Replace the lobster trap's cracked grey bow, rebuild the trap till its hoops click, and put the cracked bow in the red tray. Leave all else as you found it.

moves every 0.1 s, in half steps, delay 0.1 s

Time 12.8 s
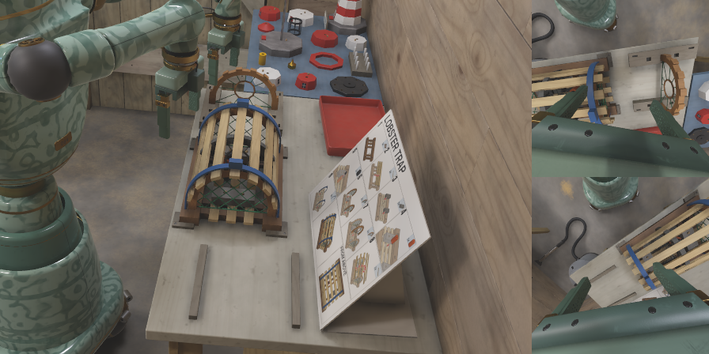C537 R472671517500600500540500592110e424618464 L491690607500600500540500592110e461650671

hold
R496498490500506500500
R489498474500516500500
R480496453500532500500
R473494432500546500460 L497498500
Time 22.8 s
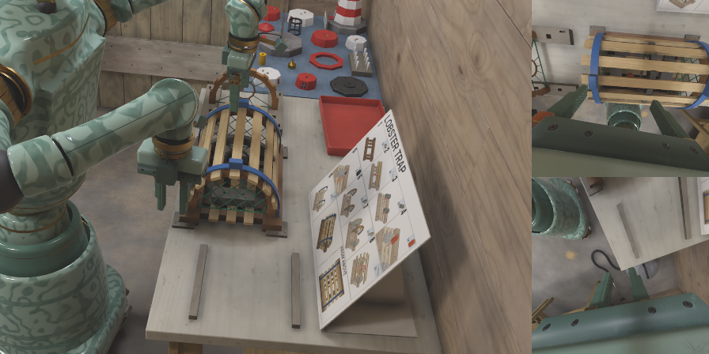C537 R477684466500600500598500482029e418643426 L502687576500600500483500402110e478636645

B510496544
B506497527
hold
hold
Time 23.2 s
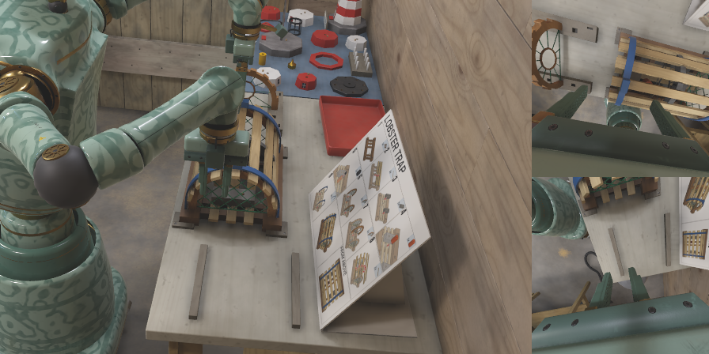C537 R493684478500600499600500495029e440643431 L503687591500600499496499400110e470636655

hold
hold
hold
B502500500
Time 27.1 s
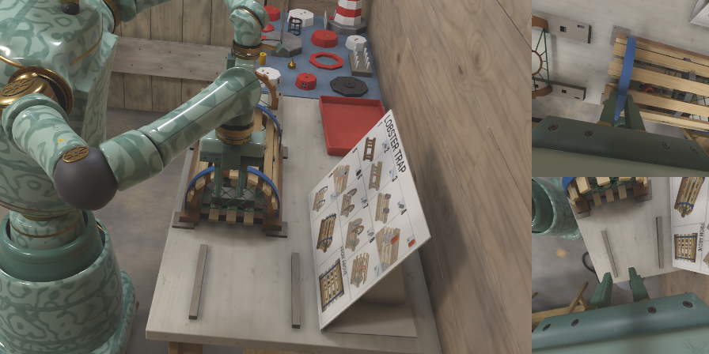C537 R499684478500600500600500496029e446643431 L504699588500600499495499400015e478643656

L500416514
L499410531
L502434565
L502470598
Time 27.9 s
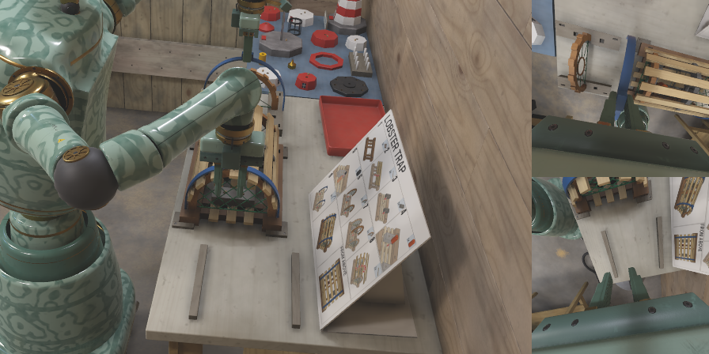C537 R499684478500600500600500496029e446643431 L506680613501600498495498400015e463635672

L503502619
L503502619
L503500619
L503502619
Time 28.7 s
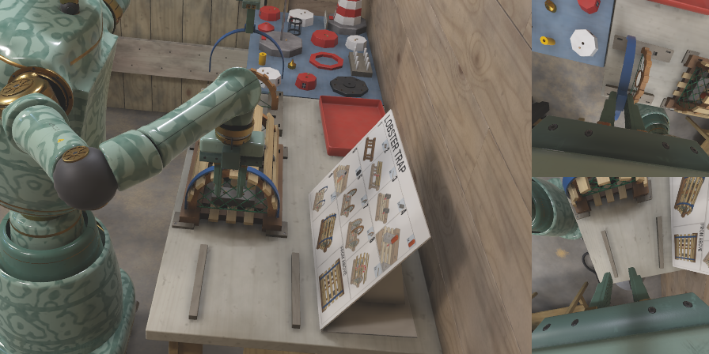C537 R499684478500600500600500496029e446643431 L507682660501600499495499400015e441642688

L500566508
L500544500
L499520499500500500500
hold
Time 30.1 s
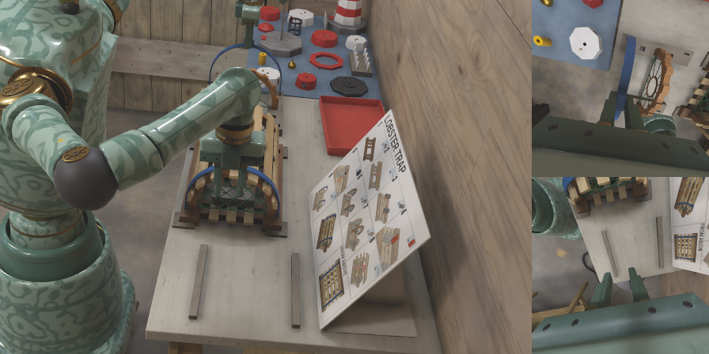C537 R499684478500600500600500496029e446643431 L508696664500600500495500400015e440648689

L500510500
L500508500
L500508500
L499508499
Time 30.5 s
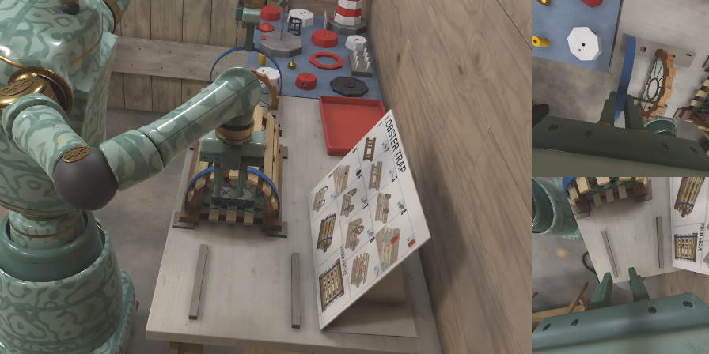C537 R499684478500600500600500496029e446643431 L508698664500600500495500400015e440648689

L497510500
L499512501
L500510500
hold
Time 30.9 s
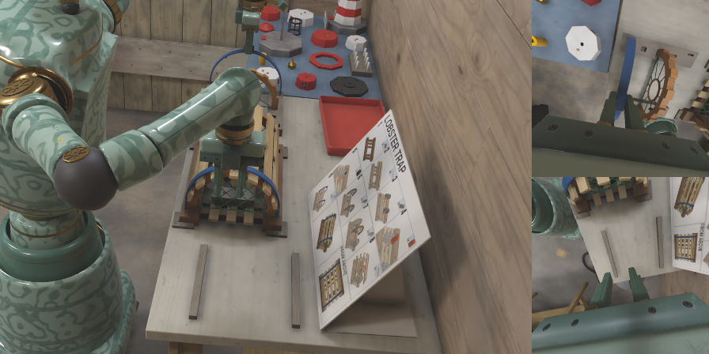C537 R499684478500600500600500496029e446643431 L508701664500600499495499400015e440649689

hold
hold
L499500501501500501525
hold
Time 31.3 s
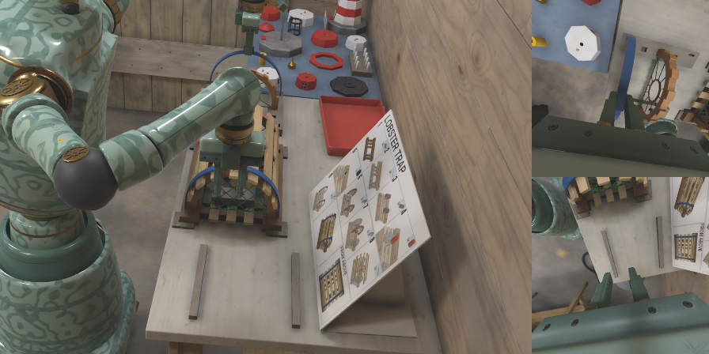C537 R499684478500600500600500496029e446643431 L508701664500600500495500400015e440649689

L500500500500500500500
hold
L499488499e499490501
L499466499e500484497
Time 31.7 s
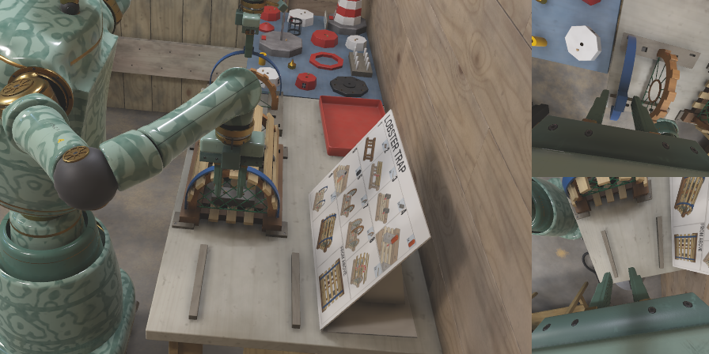C537 R499684478500600500600500496029e446643431 L508701664500600500495500400040e440649689

L499444493e503478494
L499428482e509476492
L498434458e514474489
L496464424e526476484
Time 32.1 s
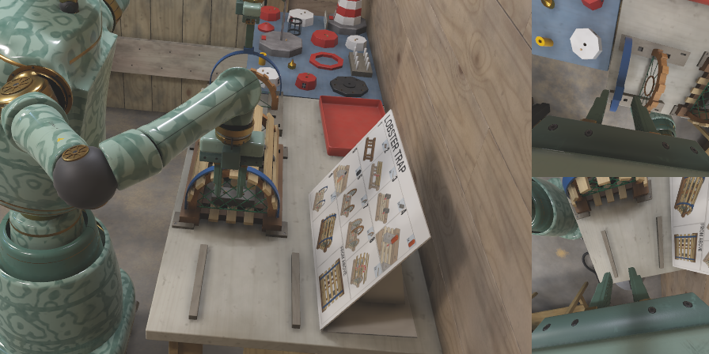C537 R499684478500600500600500496029e446643431 L508691662500600500495500400040e441645689

L495488397
L494498390
L495500388
L495502388
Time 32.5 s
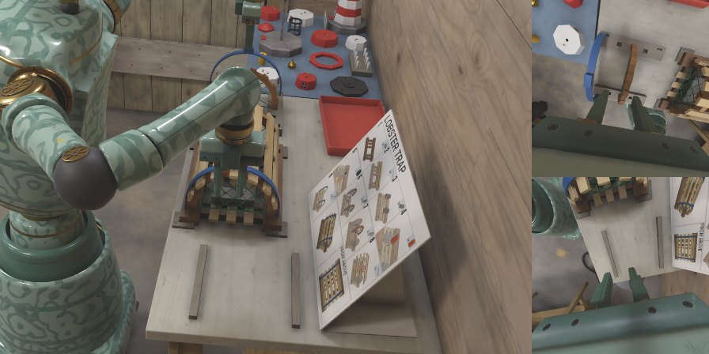C537 R499684478500600500600500496029e446643431 L507686643500600501495501400040e448641684

L495500388
L494500390
L494500387
L494500387
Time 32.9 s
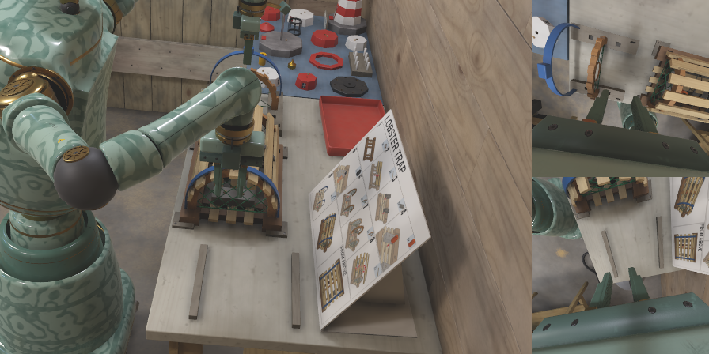C537 R499684478500600500600500496029e446643431 L506686620500600501495501400040e460638675

L495500388e556488435
L495500388e554488429
L495500388
L494500387499500499500
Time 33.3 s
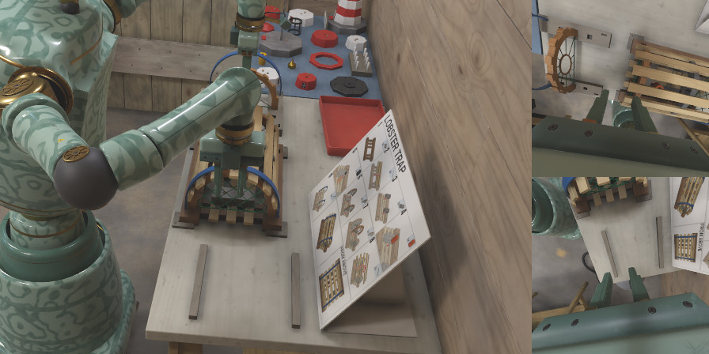C537 R499684478500600499600500496029e446643431 L505686597500600501495501400040e472635661

L494500387
L494500387
L495500388
L495500388
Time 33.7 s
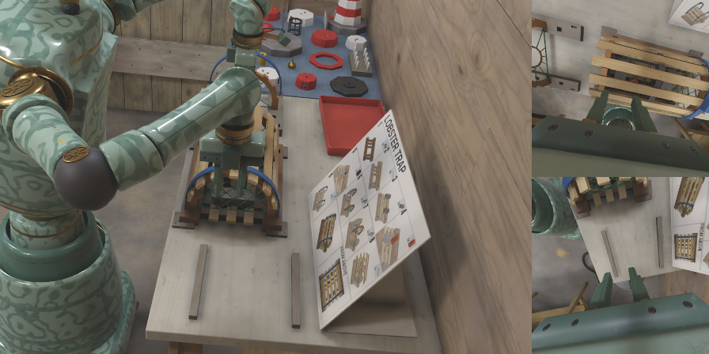C537 R499684478500600500600500496029e446643431 L504686574500600501495501400040e481634643

L495500388
L494500387
L494500387
L495500388
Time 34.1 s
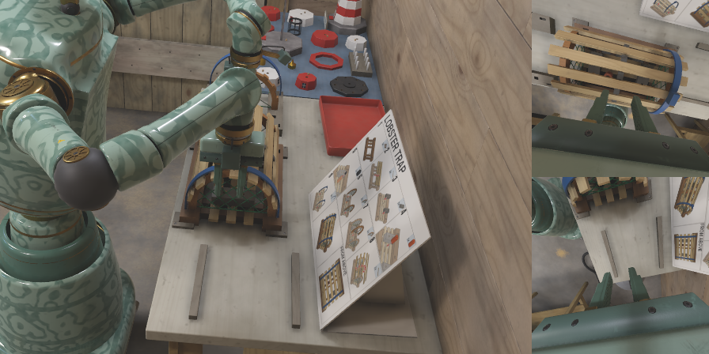C537 R499684478500600499600500496029e446643431 L503686551500600501495501400040e486634621

L495504391
L495514399
L496526421497500497500
L498538455
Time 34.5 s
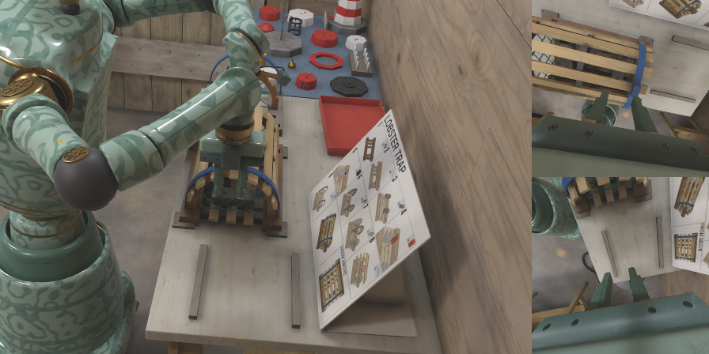C537 R499684478500600500600500496029e446643431 L502687529499600501495501400040e484635599

L500536483
L501520496
hold
hold
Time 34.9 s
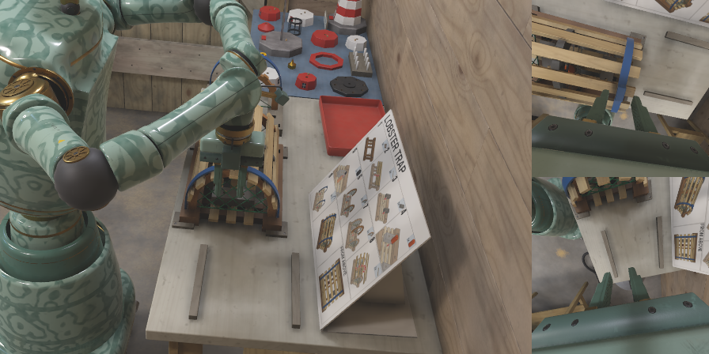C537 R499684478500600500600500496029e446643431 L502694523500600500495500400040e483639593

hold
L499514501
L499528501499500501500
L499534501
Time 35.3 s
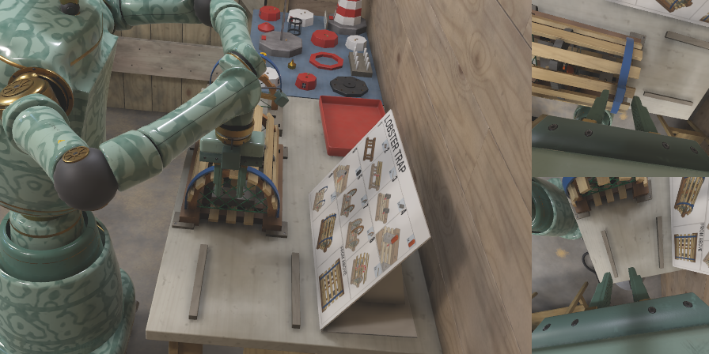C537 R499684478500600500600500496029e446643431 L501696523501600500495500400040e484640593

L499530501
L499518501
hold
hold
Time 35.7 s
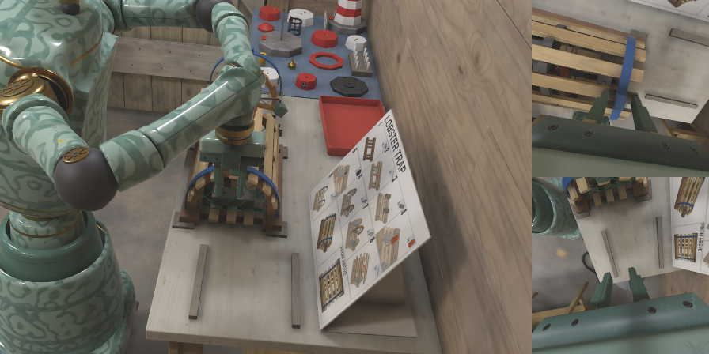C537 R499684478500600500600500496029e446643431 L502701523500600499495499400040e485644594

L499500499500500500460
hold
hold
L499498501
L499498501
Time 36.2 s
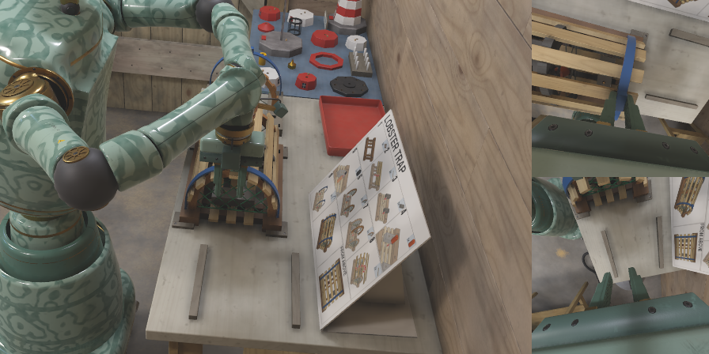C537 R499684478500600500600500496029e446643431 L501701523500600499495499400015e485644594

hold
hold
L500478500
L499454501
L499430501
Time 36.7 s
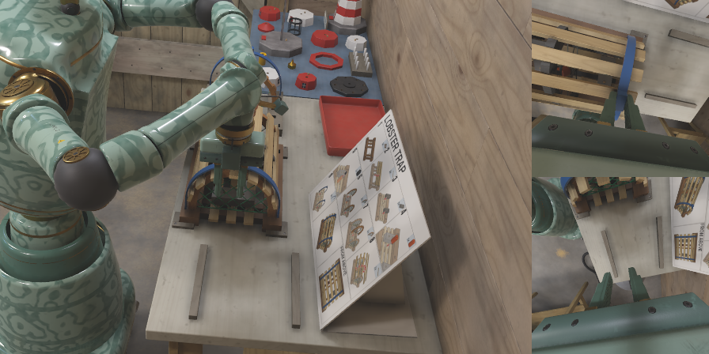C537 R499684478500600500600500496029e446643431 L502698523500600499495499400015e485643594

L498416507
L499420531
L502436562
L504464591
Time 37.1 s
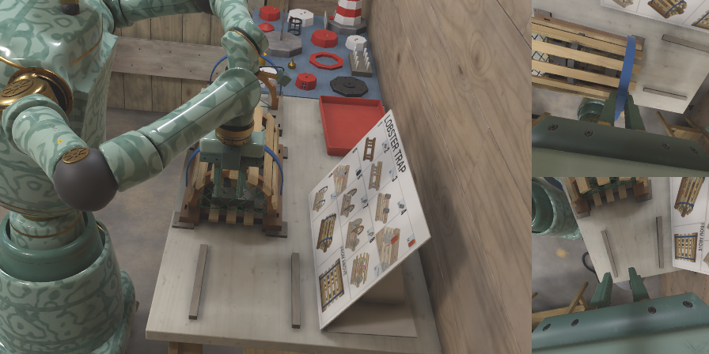C537 R499684478500600500600500496029e446643431 L502683527500600499495499400015e483633596

L504486605
L504498610
L502500612
L502500612
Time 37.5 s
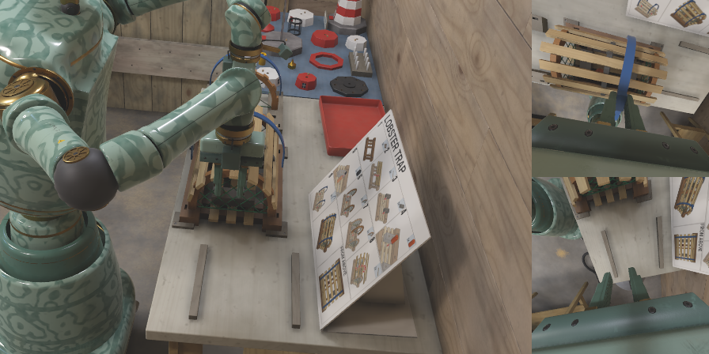C537 R499684478500600500600500496029e446643431 L503680548501600499495499400015e484630616

L504500610e488506600
L504500610e481510599
L502502612
L502502612
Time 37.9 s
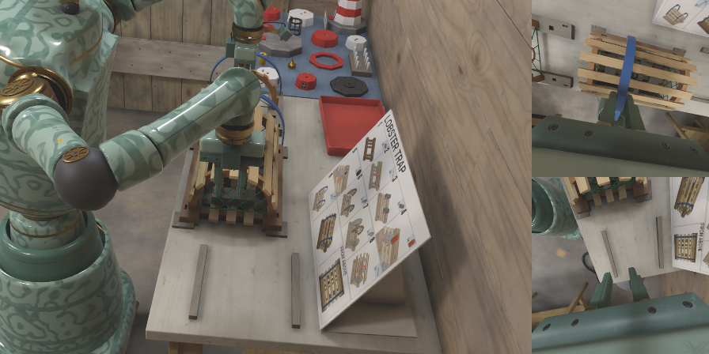C537 R499684478500600500600500496029e446643431 L503679571500600499495499400015e482631638

L504500610
L504500610
L502500612
L502500612
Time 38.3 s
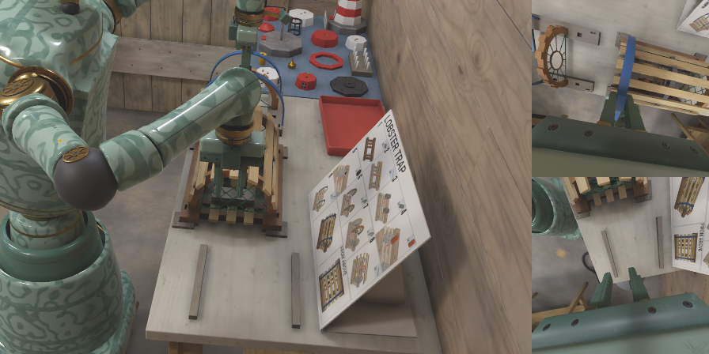C537 R499684478500600500600500496029e446643431 L504680594500600499495499400015e473632657

L502502609
L502518600
L501538585503500500500
L500558552
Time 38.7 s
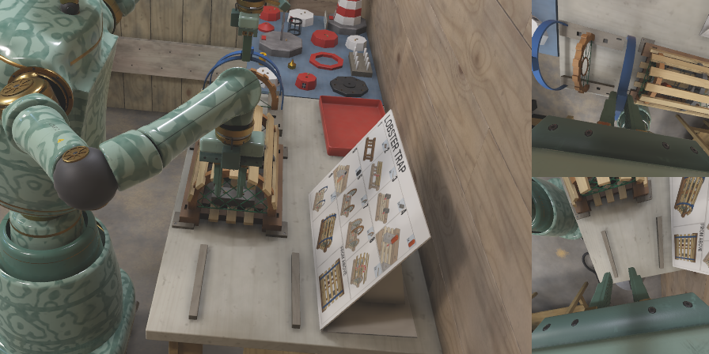C537 R499684478500600500600500496029e446643431 L505682615500600499495499400015e462635672

L501566521
L500556503
L500538500
L497520500
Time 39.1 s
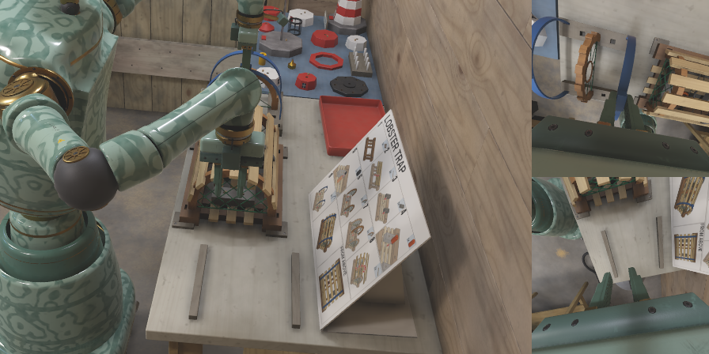C537 R499684478500600500600500496029e446643431 L505694620500600500495500400015e460641676

hold
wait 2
L500500500
L501506501
L501510501
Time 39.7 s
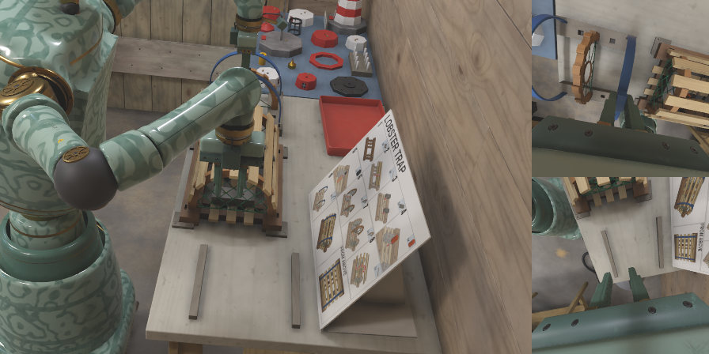C537 R499684478500600500600500496029e446643431 L505696620500600500495500400015e460642677

L500510500
L500510500
L500510500
L500510500
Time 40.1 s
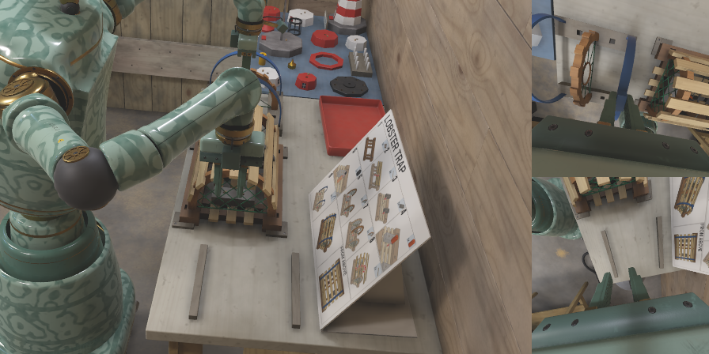C537 R499684478500600500600500496029e446643431 L506698620500600500495500400015e460644677

L499508501
L499508501
L497510500
L499510499
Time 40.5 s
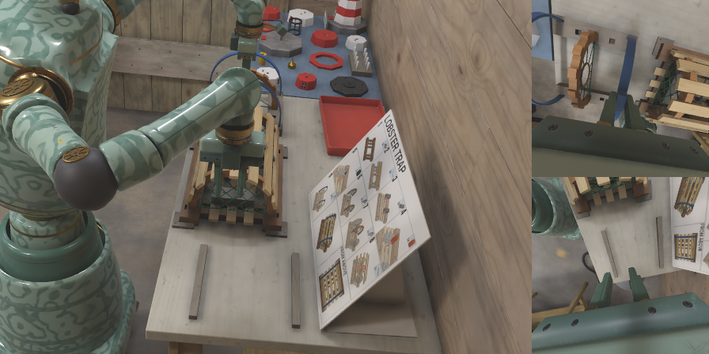C537 R499684478500600500600500496029e446643431 L506700620500600500495500400015e460645677

L500506500
L500502500
hold
hold
L500500500
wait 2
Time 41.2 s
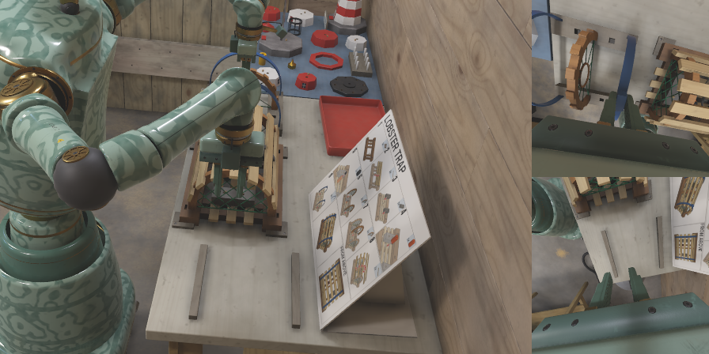C537 R499684478500600500600500496029e446643431 L506701620500600500495500400015e460645677

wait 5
R501500524 L500500500500500500525
R502502554 L500496500
R504506582 L499482501
R505508598 L499466501
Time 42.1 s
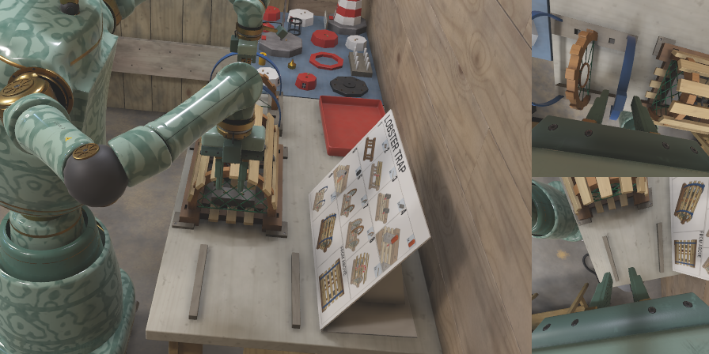C537 R499684485500600499600500496029e449643433 L506701620500600500495500400040e461645677

R505508606 L499450499
R506508608 L500442500
R506508608 L500448500
R505508606 L497460500
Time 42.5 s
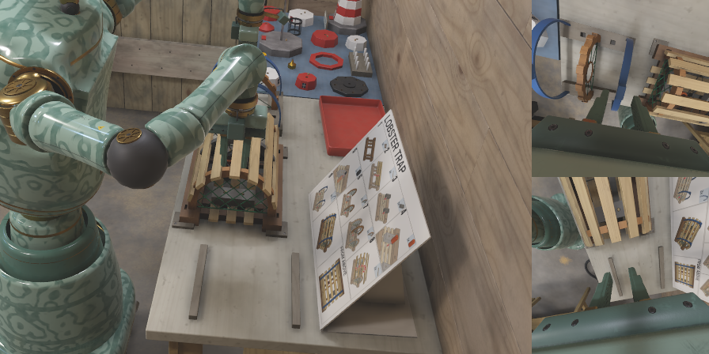C537 R501686507500600499600500496029e462643445 L506690620500600500495500400040e460641676

R506506608 L497478500
R506506608
R505508609 L500498500
R505510603
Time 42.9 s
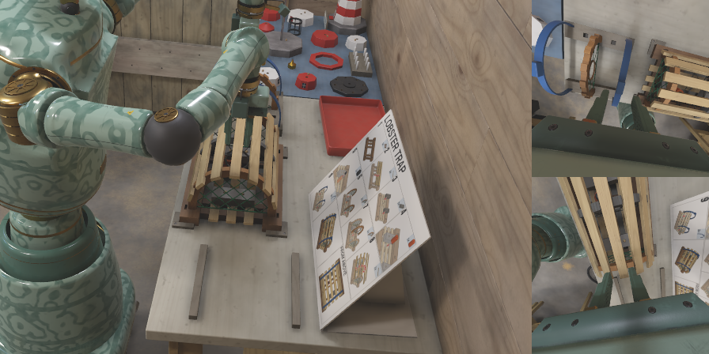C537 R502688529500600499600500496029e474643461 L506687620500600500495500400040e460639676

R505520584
R503532558
R501538530
R501534510
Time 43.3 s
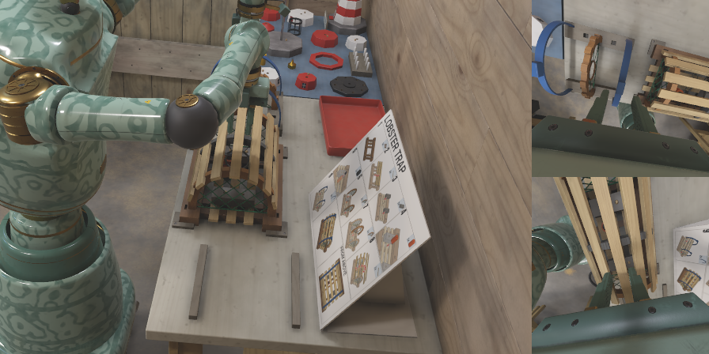C537 R503693545500600499600500496029e480645476 L506687620500600500495500400040e460639676

R500520500
hold
hold
hold
hold
